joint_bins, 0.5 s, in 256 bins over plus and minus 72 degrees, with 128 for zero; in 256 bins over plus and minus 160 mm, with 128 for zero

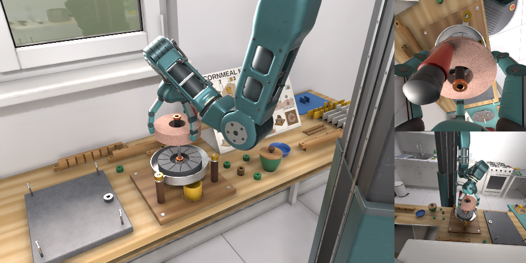R joints 27 6 117 -40 -105 -124, 342 -212 200, 0 0 -100, 19 98 0, 127, tips 0 -72 153, 61 35 153, -63 36 153. Torso joints 819. Base. Camera 140 552 633, 16 -85 -50, -98 -18 -2

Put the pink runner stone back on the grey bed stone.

128 126 125 129 132 132 194 128 128 128 128 128 128 128 127 128 128 128 128 128
